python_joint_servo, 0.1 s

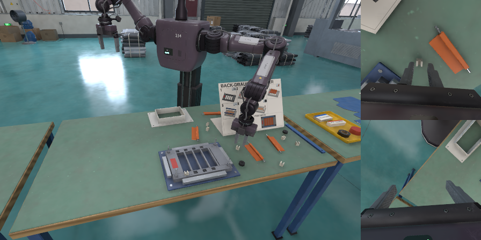R joints 5 136 23 126 -77 52 139, 344 -293 1213, 0 0 -100, 0 100 0, 110. L joints 72 97 -101 103 -61 -4 91, 302 511 847, 0 0 -100, 6 100 0, 29. Torso joints 768. Base. Camera 1105 599 1449, -74 -41 -54, -50 87 3
right.servo_j([0.089, 2.377, 0.396, 2.192, -1.350, 0.906, 2.434])
right.gripper.move(0.110)
left.servo_j([1.257, 1.699, -1.766, 1.800, -1.066, -0.071, 1.589])
left.gripper.move(0.029)
torso.move(0.768)
base.move(0.000, 0.000, 0.000)

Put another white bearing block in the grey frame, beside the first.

right.servo_j([0.087, 2.377, 0.397, 2.191, -1.350, 0.906, 2.434])
left.servo_j([1.253, 1.694, -1.768, 1.796, -1.061, -0.071, 1.597])
